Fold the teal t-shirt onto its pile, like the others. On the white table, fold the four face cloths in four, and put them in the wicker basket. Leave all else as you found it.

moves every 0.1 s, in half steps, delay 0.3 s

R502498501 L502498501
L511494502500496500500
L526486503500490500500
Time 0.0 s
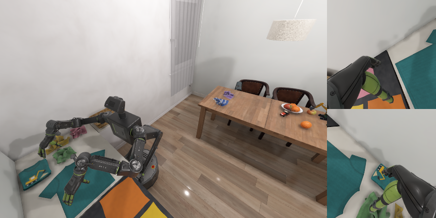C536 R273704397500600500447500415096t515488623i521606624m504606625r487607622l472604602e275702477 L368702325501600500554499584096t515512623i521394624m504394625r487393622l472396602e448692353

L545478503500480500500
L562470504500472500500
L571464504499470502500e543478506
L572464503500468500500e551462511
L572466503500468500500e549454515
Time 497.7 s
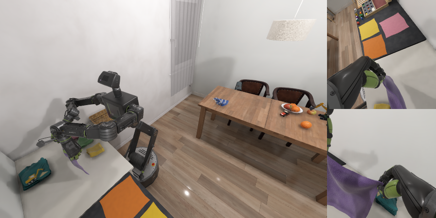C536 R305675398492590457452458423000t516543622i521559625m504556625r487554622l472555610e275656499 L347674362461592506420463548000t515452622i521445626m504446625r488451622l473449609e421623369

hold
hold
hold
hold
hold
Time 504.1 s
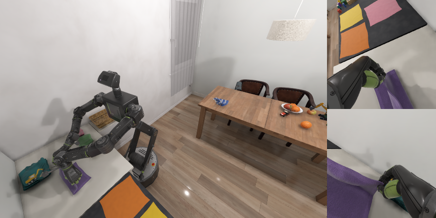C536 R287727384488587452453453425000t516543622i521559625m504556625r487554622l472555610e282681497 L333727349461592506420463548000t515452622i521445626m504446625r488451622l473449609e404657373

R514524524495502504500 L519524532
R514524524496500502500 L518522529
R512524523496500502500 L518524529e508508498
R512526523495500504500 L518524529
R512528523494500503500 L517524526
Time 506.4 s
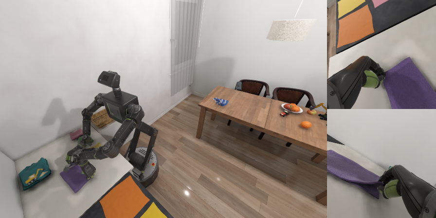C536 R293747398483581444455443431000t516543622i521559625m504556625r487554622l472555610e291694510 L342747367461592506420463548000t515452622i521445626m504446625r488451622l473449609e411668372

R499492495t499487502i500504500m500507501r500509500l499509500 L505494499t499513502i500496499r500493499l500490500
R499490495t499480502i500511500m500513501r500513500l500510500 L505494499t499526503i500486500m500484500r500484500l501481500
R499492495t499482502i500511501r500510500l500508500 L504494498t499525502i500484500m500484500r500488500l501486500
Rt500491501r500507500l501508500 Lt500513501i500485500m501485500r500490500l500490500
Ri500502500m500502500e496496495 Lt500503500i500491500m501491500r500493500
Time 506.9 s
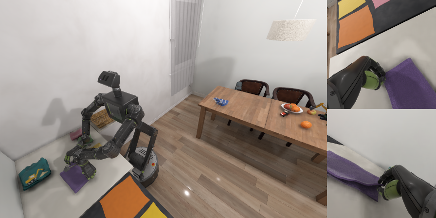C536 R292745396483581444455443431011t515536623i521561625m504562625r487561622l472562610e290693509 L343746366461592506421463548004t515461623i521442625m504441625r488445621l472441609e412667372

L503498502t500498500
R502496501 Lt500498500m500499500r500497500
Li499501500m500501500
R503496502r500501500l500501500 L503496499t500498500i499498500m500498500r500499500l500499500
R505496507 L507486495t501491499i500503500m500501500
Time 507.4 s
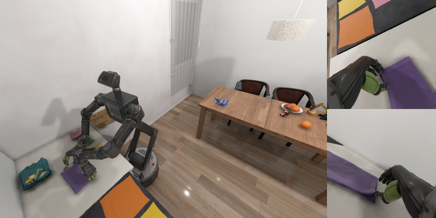C536 R292745396483581444455443431032t515523625i521570625m504570625r487570622l473572610e290693508 L343745366461592506421463548038t515477624i521424625m504424625r488430622l472428610e412667371

R509496517t500499500i500502500m500501500r500502500l500502500 L514474492t500503500i500502500m500503500r500497500l500497500e510480490
R513496526 L520460486i500503500e521472484
R516494532t500498500i500502500m500502500r500502500l500503500 L524450482t499509500i500501500r500497500l500496500e524468482
R514490536502500501500t500498500 L527444481
R510484534504498500500t500497500i500502500m500503500r500502500l500503500 L524444482t500503500i500498500m500499500r500498500
R505478528507496500500r500502500 L520456486m500499501
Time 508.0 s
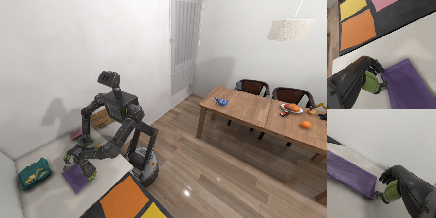C536 R293744399483581444455443431034t515523625i521571625m504571625r487572622l473574610e289692511 L345741364461592506421463548034t515476624i521427625m504426625r488427621l472425610e415664369

R501470522511494502500t500497500i500503500m500503500r500503500l500502500 L518466489500502500500i500497501m500498501l500499500
R500466521512494503500 L527474490498514496500r500499500
R499464522513494501500t500497500i500503500m500503500r500503500l500503500 L538476487494528494500t500501500i500497500m500498500r500499500
R499464522512492500500 L543478486491534492500
R500466521512492500500t500498500i500502500r500502500 L542478487491534492500t500501500i499498500r500499500l501499500
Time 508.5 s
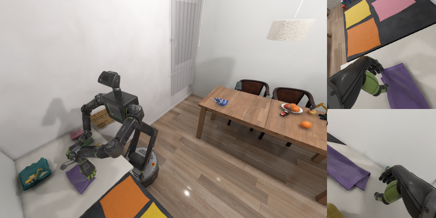C536 R295740407484584448457447427040t515520625i521574625m504574626r487575622l472577610e287686517 L350728360461592506421463549041t515482624i521425625m504425626r488424621l472423610e422657365

R500472516511494502500 L541480489491532492500e540472491
R500480512506496501500 L542478487493534492500t500501500i499499500m500499499r500499500l500498500
R500488507 L542478487493534492500
R502494504502500501500 L544478488491534492500t500502500m500499499r500499500
R503496499 L544478488491534492500
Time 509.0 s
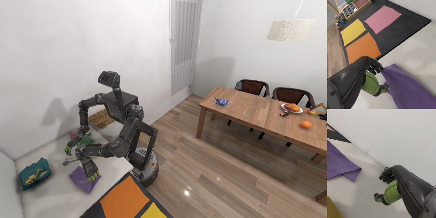C536 R294732413486589456462455419046t515517625i521577625m503577626r487578622l472580610e283675521 L361723357470595509436472572045t515482624i521422626m504423626r487423621l473421610e432651362

R503498499 L542478487491534492500i500499500m500499500r500499500l500499500
L541478489491534492500r500499500
L541478489492532491500m500498500r500499500
L541478489493532492500r500499500e551476504
L541478489492534493500t501501500m501498500r500499500l500499500e552476507
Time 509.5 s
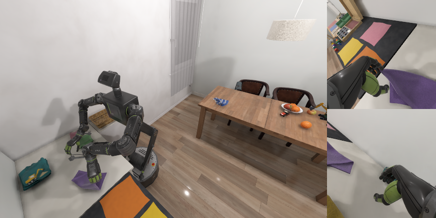C536 R294731414486590458462456418046t515516625i521577625m503577626r487578622l472580610e282674522 L372718353480598510460483590047t514484624i521421626m504422625r487422621l472420610e445645361

L543478490491534492500r500499500
L543478490491534492500t500502500m501498500r500499500
L543480490492534493500r500499500
L542478487492534493500i500500499m500497500r500499500l500499499
L541478489491534492500t500501500m500497501r500499500
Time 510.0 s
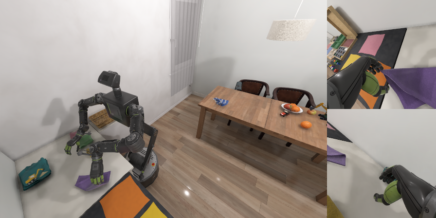C536 R294731414486590458462456419046t515516625i521577625m503577626r487578622l472580610e282674522 L383712349490599507489492599049t515485624i521420626m504421625r487421621l472419610e459639363

L538478490491530492500
L525486496494518494500
hold
Li500501501m500501500
hold
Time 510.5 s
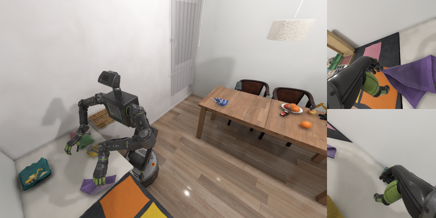C536 R294731414486590458462456418046t515516625i521577625m503577626r487578622l472580610e282674522 L394707346499600501519500598053t515486624i521419625m504418625r487420621l472418609e475638367

hold
L502498501m500501500
hold
hold
Lm500501500
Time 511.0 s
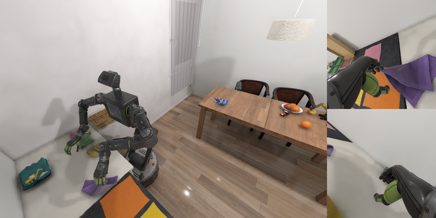C536 R294731413486590458462456418046t515516625i521577625m503577626r487578622l472580610e282674522 L395707346500600500522500598052t515487624i521420626m504418626r487420621l472418609e476638368

hold
R502496501499500497500 L501496503t500498500i500502500r500506500l501506500
R503492502499500495500 L496492502502496501500t500492499i500505499m500503499
R504486500496500491500 L491488504501490503500t500499500i500501500m500501500
R507482500494500487500 L484482507501484503500t500492499i500504499m500503499r500503500l500503500
R510478499493502484500i500499500r500499500 L481480510502482504500t500497500i500504500m500505500e468482491
R512476500492502482500 L479478509502480504500e464482491
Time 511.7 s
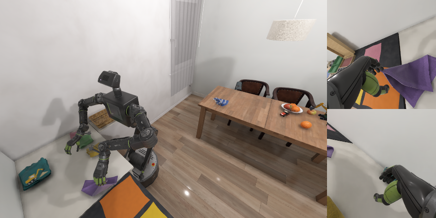C536 R295730414489590457461456419046t515516625i521577625m503577626r487578622l472580610e282674522 L395706346500600500520500598045t515483624i521423625m504421625r487425621l473423609e476638368

R512476500492500482500t500501500m501499500l500499500 L480478507501480503500t500498501i500504501m500504501r500504500l500504500
R510476499492500482500 L482478508501480503500t500497500i500504500m500505500
R510478499494502483500m500499500 L482478508502480504500t500497500i500505500m500505500r500505500l500506500
R512478500494502483500 L481478510502480504500t500496500i500505500m500506500r500504500
R512476500492500482500i500499500r500499500 L479478509502482504500i500505500m500505500r500505500l500505500
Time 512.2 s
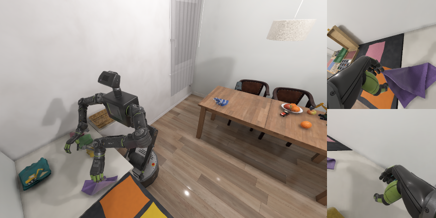C536 R297725413502587451454458422045t515517625i521577625m504577626r487577622l472579610e282671524 L389701348496600501503499600036t515478624i521428626m504426626r487428621l473427609e468634365

R512478500492500482500 L480478507502482504500t500497500i500505500m500505500r500505500l500504500
R512478500494502483500t500501500m500499500 L480478507501480503500t500491500i500505500m500506500r500505500l500504500
R513478498493502484500 L482480508501480503500t500496500i500505500m500506500r500505500l500504500
R513478498491502483500l500499500e498490503 L482480508502480504500t500491500i500505500m500506500r500505500l500504500
R512478500492500482500 L482478508502480504500t500497500i500505500m500506500r500505500l500504500
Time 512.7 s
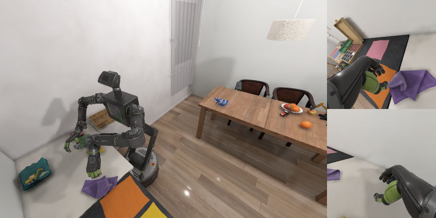C536 R301719412516583446446462425044t515517625i521576625m504576626r487577622l472579610e282669526 L383695350492600502485496599023t515474624i521436625m504435626r487436621l472434609e459632364

R512478500492500482500i500499500r500499500 L481478510502480504500t500496500i500505500m500506500r500505500l500504500
R513480498494502483500 L481478510502480504500t500496500i500505500m500506500r500505500l500504500
R515482495494502483500 L481478510501480503500i500506500m500506500r500505500l500504500
R517486491492500482500 L478476510501482503500t500496500i500506500r500505500l500504500e463482504
R519492490492500482500t500501500m500499500l500499500 L477476512502482504500t500496500m500503499l500504500
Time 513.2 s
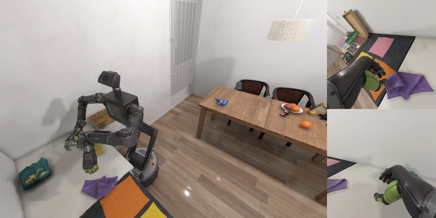C536 R304713411529575440439466428043t515518625i521575625m504576625r487576622l472578610e282667528 L377690352489599502467494594006t515465624i521443626m504444626r487443622l472440609e451629363

R520494489493502484500 L477474512502480504500t500496500l500504500
R520494489493502484500 L478474510502480504500t500495500
R522494490492500482500 L478476510502480504500t500495498i499504498m500502499
R520494489492500482500t500501500i500499500r500499500 L477476512502480504500t500493497i499505498e463474511
R521494487492502482500 L479474513502482504500t500497499i499503499m500501500e463462516
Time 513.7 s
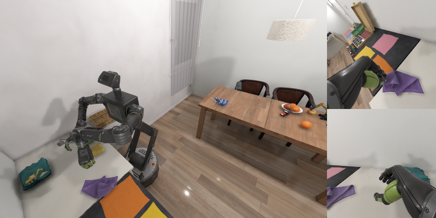C536 R309711408539566436433472431041t515518625i521575625m504575625r487576622l472577610e282670527 L371684355485599502450491586000t515460625i521449626m504450625r487449622l472446609e441626364

R522492490494502483500 L479474513501482503500t501497499i500503499e465464517
R522492490494502483500 L479474513501480503500e465472517
R522494490492500482500l500499500 L478474510502480504500e466472519
R523494488491500483500 L478474510502480504500e469468521
R520494489493502484500 L477476512502480504500e465466524
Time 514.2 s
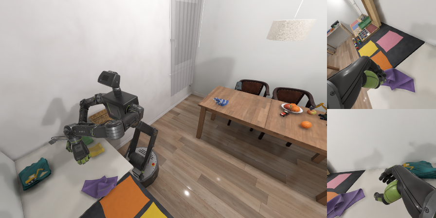C536 R314709405549554431428479433040t515519625i521574625m504575625r487575622l472577610e284675526 L364678358482598500436488576000t515459624i521449626m504450625r487449622l472447609e432619367

R520494489494502483500 L477474512502480504500e467466525
R520494489492502482500t500501500m500499500r500499500 L481470510502484504500e474470524
R523494488492500482500 L490460506501490503500e485472521
R525496489494500483500 L498450503500494500500e493466524
R523494488493502484500 L502444501500494500500e497462526
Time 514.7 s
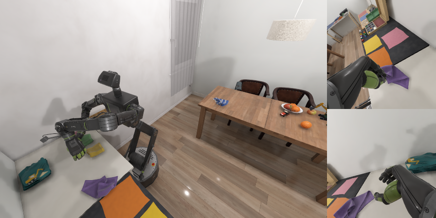C536 R319707402556540427425487435040t515519625i521574625m504575625r487575622l472576610e287682524 L357671361479598499423485562000t515459624i521449626m504450625r487449622l472447609e423610373

R523494488493502484500i500499500l500499500 L501444503501496503500e497470521
R521494487492502482500 L499444502501496503500
R520496489494500483500 L500448500500496500500
R517496491495500488500 L500460500500496500500
R512496495498500492500 L502472501
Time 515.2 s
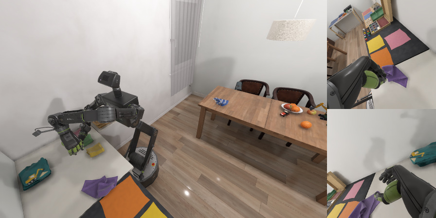C536 R325706398560526425423495437039t515520625i521574625m504574625r487574622l472576610e292691522 L355658361478598498420483558000t515459624i521449626m504450625r487449622l472447609e421602379

R508496498498500496500
L503496502
hold
hold
hold
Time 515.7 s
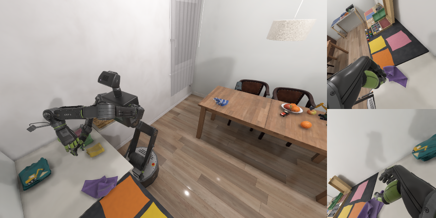C536 R328705396562518424423500437038t515520625i521573625m504574625r487574622l472576610e296697521 L355650361478598498419483556000t515459624i521449626m504450625r487449622l472447609e421599382

hold
R503498502
L504498500
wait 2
R523506492504496514500t500501500r500499500
R543514486509490528500l500499500
R551516483509488536500t500507499i500497500m500498500r500499500
R549516482509488536500t500501500i500501500m500499500r500499500l500498500
R551516483510488534500t500507499i500497500m500498500r500499500
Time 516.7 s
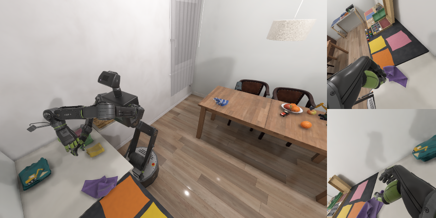C536 R329706396562521425423498436038t515520625i521573625m504574625r487574622l472576610e295697520 L355651362478598498419483556000t515459624i521449626m504450625r487449622l472447609e421599381

R551516483510488534500t500499500i500500501r500498500
R551516483509486536500i500498500
R551516483509486536500t500499500l500499500
R551518483509488536500t500499501m500499500e498492432
R554518483512488535500t500499500r500499500l500499500e502494429
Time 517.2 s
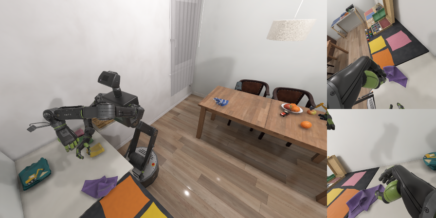C536 R342712392559547435434481427031t515526624i521571625m504572625r487572622l472574610e291695506 L355651361478598498419483556000t515459624i521449626m504450625r487449622l472447609e421599381

R554516483510488534500t500505499i500497499m500498499e507496428
R553516484509488536500t500502500i501500500m500499500r500499500l500499500
R553518484509488536500t500506499i500498500m500499500
R553518484510488534500t500498500i500502500m500501500r500499500l501498500
R551520483510488534500t500505499i499497500m500498500
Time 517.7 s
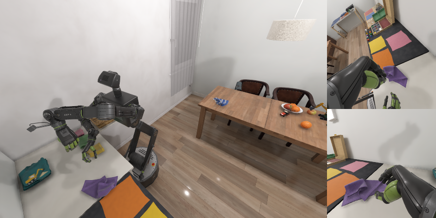C536 R356718387547570447452470418031t515524624i521570625m504570625r487570622l472573610e291694488 L355651361478598498419483556000t515459624i521449626m504450625r487449622l472447609e421599381

R548520481509488536500t500497500i500499500m500499500
R538528478509488536500e528486431
R527536477510486534500t500497501i500501500
R519540476510488534500 L502500501
R515544474509488533500
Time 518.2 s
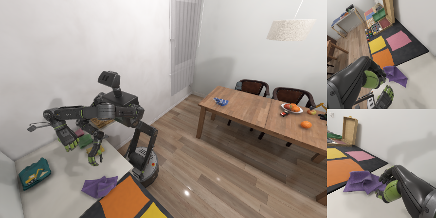C536 R368724383527587458473465410025t515529624i521568625m504569625r488569622l473571610e298694470 L355651361478598498419483556000t515459624i521449626m504450625r487449622l472447609e421599381

R516554468509490528500
R516562465506492522500e541504461
R512542479502496513500
R504512493500498504500
hold
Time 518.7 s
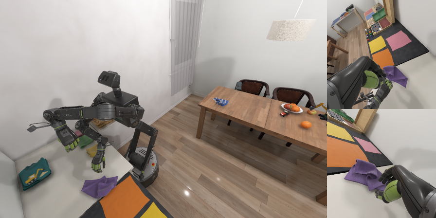C536 R372737376503595468493468405028t515526624i521569625m504569625r488569622l473571610e307691455 L355651361478598498419483556000t515459624i521449626m504450625r487449622l472447609e421599381

hold
hold
hold
R499498502
hold
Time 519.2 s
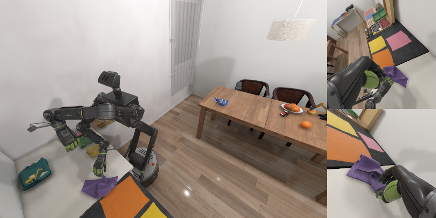C536 R374743373498595469497469405028t515526624i521569625m504569625r488569622l473571610e311692452 L355651361478598498419483556000t515459624i521449626m504450625r487449622l472447609e421599381

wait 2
R498506499504500500500
R499516495507500500500
R501520491510500499500
R501520494509500501500
R500516496504500500500
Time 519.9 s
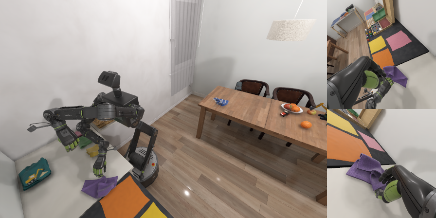C536 R373744372499596471497471404028t515526624i521569625m504569625r488569622l473571610e311692452 L355651361478598498419483556000t515459624i521449626m504450625r487449622l472447609e421599381

R501514498
R500510500
R502508501
hold
hold
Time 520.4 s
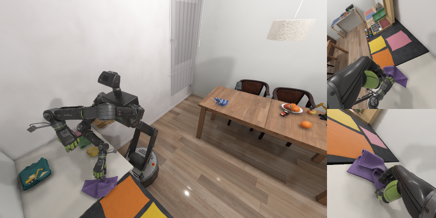C536 R373749371499597476497476403028t515526624i521569625m504569625r488569622l473571610e313692451 L355651361478598498419483556000t515459624i521449626m504450625r487449622l472447609e421599381

R499502502t501499500
hold
Rt501500500i500501500r500497500l500497500
R500502500t501506499i500498500m500499500r500495500l500495500
Rt501512497i500495499m500497499
R500500500t502518495i500492498m500496499
R501498498t501518494i500491497m500495498r500498500
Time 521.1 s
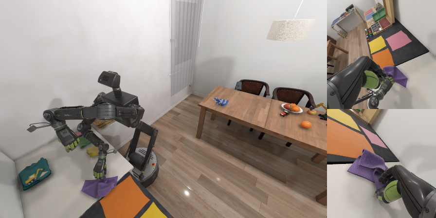C536 R373750371499597476497476403028t515526624i521569625m504569625r488568622l473569610e313693451 L355651361478598498419483556000t515459624i521449626m504450625r487449622l472447609e421599381

Rt501512496i500493498m500495499l500499500
R500496500i500495499r500498500l500498500
R500496500t501505499m500497500r500498500
Ri500495499r500498500l500498500
R501498498t501507498i500494499m500497500r500497500l500497500
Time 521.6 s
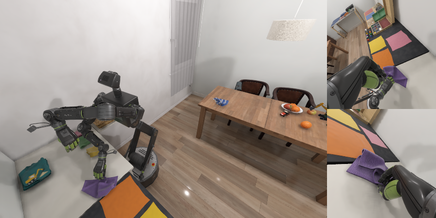C536 R373750370499597476497476403003t516544619i521561623m504563624r488563622l473565610e314693451 L355651361478598498419483556000t515459624i521449626m504450625r487449622l472447609e421599381

Ri499493499
R501496498t500507497m500496499r500498500l500498500
Rt501509497i499492498r500498500l500498500
R500498500m500496499r500498500l500498500
R498498499i500492497r500498500
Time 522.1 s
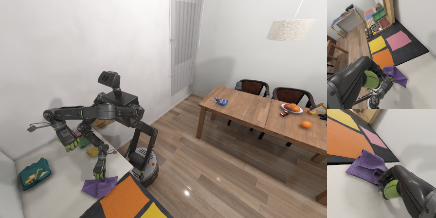C536 R373750369499597476497476403001t516544620i521560624m504561624r488560622l473562610e314693450 L355651361478598498419483556000t515459624i521449626m504450625r487449622l472447609e421599381

Rt501510496i500491497m501496499r500498500l500498500
R501496498
hold
R501498498m500496499r500499500
R500498500
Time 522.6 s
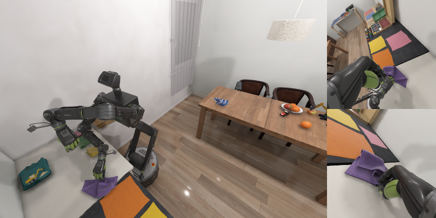C536 R373750368499597476497476403000t516545621i521560625m504559624r488557622l472559610e314693450 L355651361478598498419483556000t515459624i521449626m504450625r487449622l472447609e421599381

Rt501511496i500490497
Rm500496498l500499500
Rm500495498r500499500
Rt501511495
Ri499489496l500499500
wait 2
R498488503
R494476506e489484496
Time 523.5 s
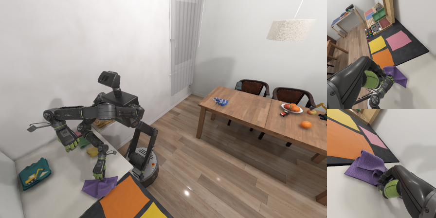C536 R373749368499597476497476403000t517545621i521560625m504558624r488555622l472557610e314692450 L355651361478598498419483556000t515459624i521449626m504450625r487449622l472447609e421599381

R491464508500502500500e480480498
R488458514498502499500e477482503
R483456518498504496500t501511495e472486512
R480454518494508494500e472488516
R479456520494510494500
R480458518494508494500
